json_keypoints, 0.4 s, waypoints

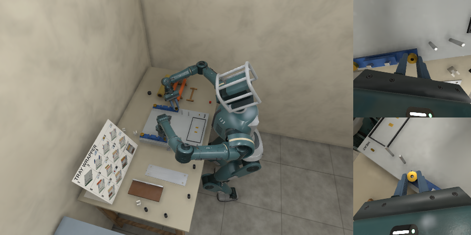R 403 -254 74, -32 56 -76, 87 50 0, 25. L 473 21 71, 1 0 -100, -79 61 0, 24. Base. Camera 333 847 1334, 4 -62 -78, -100 -1 -5
{"right": {"points": [441.4, -321.6, 165.3, 383.4, -265.3, 73.9, 422.2, -243.1, 73.9]}, "left": {"points": [472.3, 20.4, 191.3, 455.6, 34.0, 71.2, 490.5, 7.2, 71.4]}, "base": [0.0, 0.0, 0.000]}

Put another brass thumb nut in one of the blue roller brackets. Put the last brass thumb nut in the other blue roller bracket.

{"right": {"points": [437.0, -313.6, 171.4, 377.3, -267.4, 73.8, 427.4, -238.7, 73.8]}, "left": {"points": [472.2, 20.4, 189.7, 459.0, 31.3, 69.6, 486.9, 9.9, 69.7]}, "base": [0.0, -0.1, 0.000]}
